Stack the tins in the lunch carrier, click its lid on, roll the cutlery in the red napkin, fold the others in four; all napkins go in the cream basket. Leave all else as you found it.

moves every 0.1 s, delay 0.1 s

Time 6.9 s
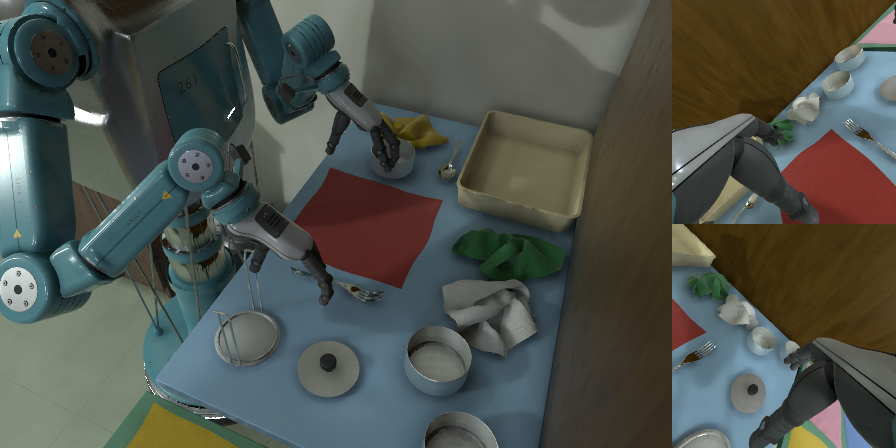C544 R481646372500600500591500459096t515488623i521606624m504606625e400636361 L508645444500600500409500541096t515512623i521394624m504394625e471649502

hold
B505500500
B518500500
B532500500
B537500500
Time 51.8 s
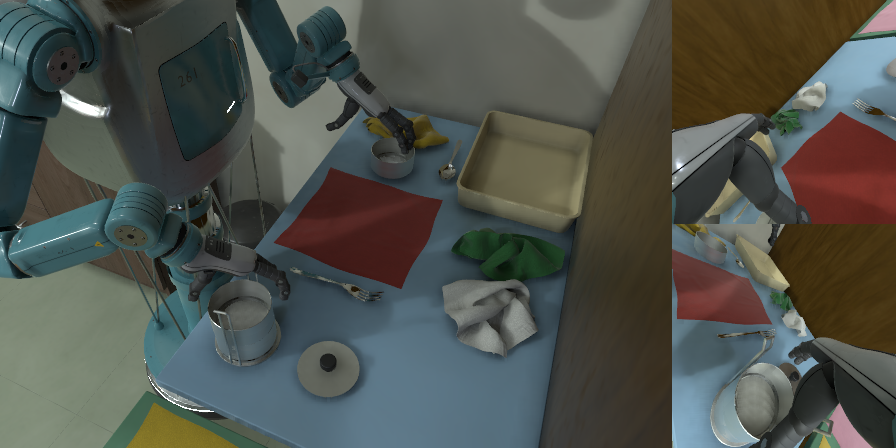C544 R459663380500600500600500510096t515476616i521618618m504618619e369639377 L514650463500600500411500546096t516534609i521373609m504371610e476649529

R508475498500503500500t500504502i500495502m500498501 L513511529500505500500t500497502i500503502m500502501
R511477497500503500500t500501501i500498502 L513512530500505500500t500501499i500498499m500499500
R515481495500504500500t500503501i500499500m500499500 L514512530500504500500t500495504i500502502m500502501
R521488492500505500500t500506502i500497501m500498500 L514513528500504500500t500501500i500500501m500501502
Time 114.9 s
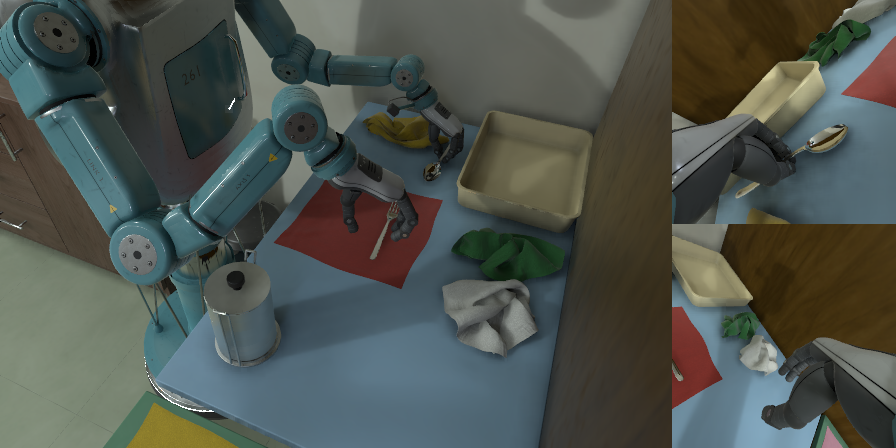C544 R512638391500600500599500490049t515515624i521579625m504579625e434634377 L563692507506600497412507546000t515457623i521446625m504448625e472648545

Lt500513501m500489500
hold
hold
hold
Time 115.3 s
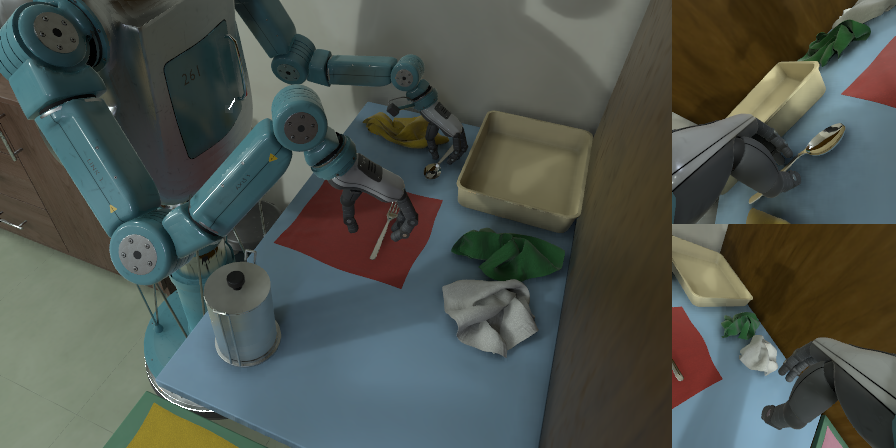C544 R512638391500600500599500490049t515515624i521579625m504579625e434634377 L563692507506600497412507546023t515472624i521434625m504434625e472648545

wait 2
L499500498500501501500i500501500
L499499496501502502500t500499500m500501500
L499499495501502503500t500496499
L499498494502503503500t500499500
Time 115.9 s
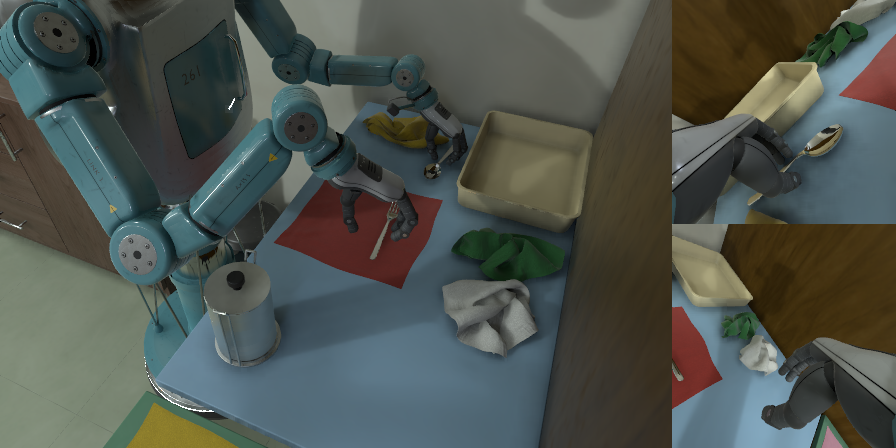C544 R512638391500600500599500490049t515515624i521579625m504579625e434634377 L562692506504600498412505548022t515472624i521435625m504434625e473647544

L498499495502503503500t500496499i500501500
L499499496501502503500t501493498i500504499m500502499
Lt501489497i500507498m500503499
Lt500504501i500499500m500500501
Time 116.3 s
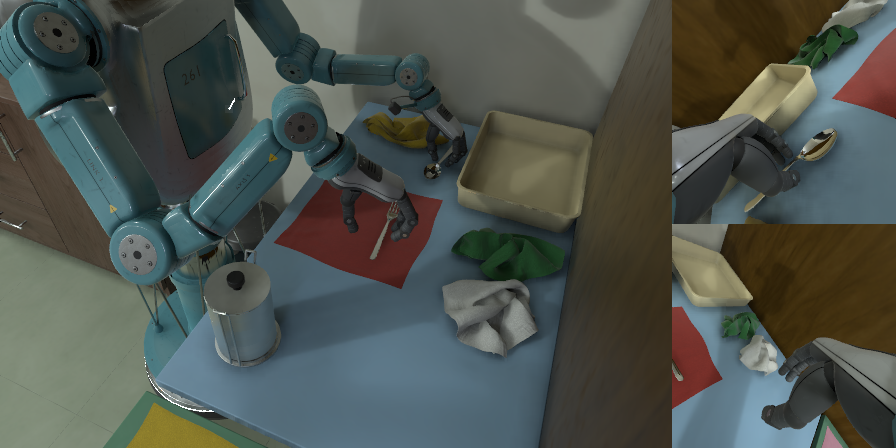C544 R512638391500600500599500490049t515515624i521579625m504579625e434634377 L562691504500600500414500551015t516466623i521437624m504436624e475646543

Lt499507502i500497501
Lm500498501
Lt500500501i500500501m500503500
Lt500496501i500503501m500506500
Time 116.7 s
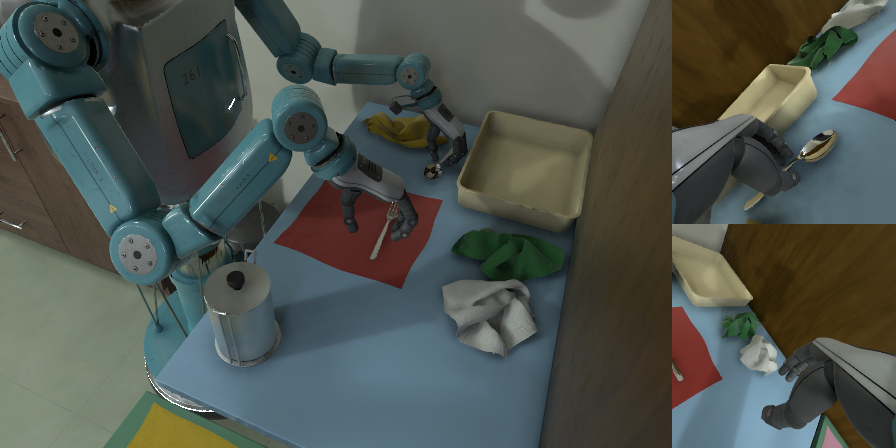C544 R512638391500600500599500490049t515515624i521579625m504579625e434634377 L562691504500600500414500551020t515470624i521436625m504435626e475646543

Lt500495500i500504500
Lt500494500i500505500m500506500
Lt500494500i500506500m500506500
Lt500495500i500505500m500506500
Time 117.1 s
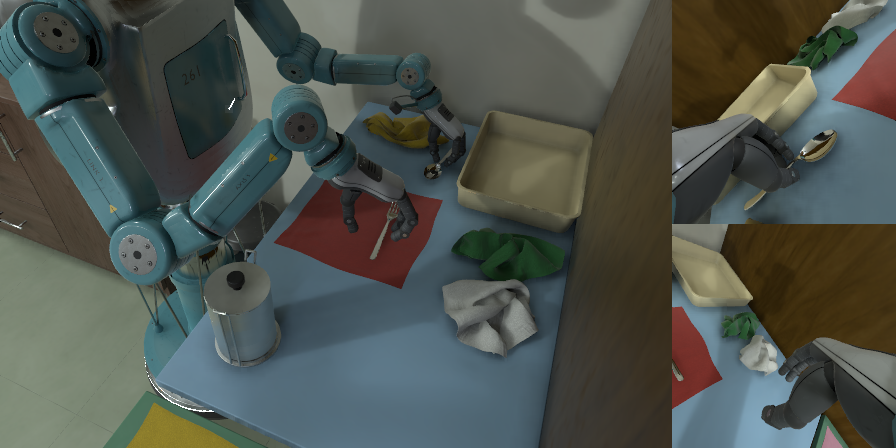C544 R512638391500600500599500490049t515515624i521579625m504579625e434634377 L562691504500600500414500551009t515465625i521440626m504442626e475646543

Lt500495500i500506500m500506500
Lt500500499i500506499m500500499
Lt500497499i500504500m501503499
Lt501490497i499504498m501504498
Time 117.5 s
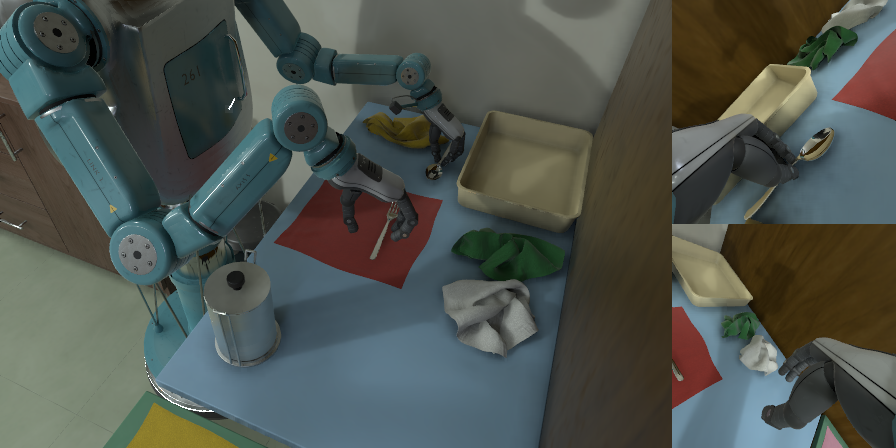C544 R512638391500600500599500490049t515515624i521579625m504579625e434634377 L562691504500600500414500551003t515463625i521445626m504446626e475646543

Lt501484495i499506497m501506498
Lt502481493i499509496m500507497
hold
hold
